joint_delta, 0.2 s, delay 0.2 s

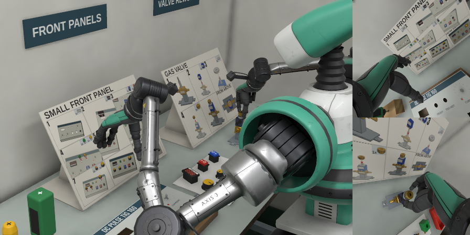R joints 121 81 -123 120 -128 75 -94, 479 -382 117, -1 1 -100, 77 -64 -2, 20, tips 15 22 124, 15 70 125, 6 44 66, -10 42 59, -22 41 53. L joints 39 51 -13 129 48 -101 37, 468 249 210, 0 0 -100, -100 0 0, 96, tips 15 12 123, 21 -106 124, 4 -106 125, -13 -107 122, -28 -104 102. Torso joints 237. Base. Camera -283 1006 779, 56 -72 -41, -78 -62 4

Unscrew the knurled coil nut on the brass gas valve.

R453298527347672763975502t500499500i500502500m500500506r500500505l500500504 L502500501500501498500500 T499 B500500500
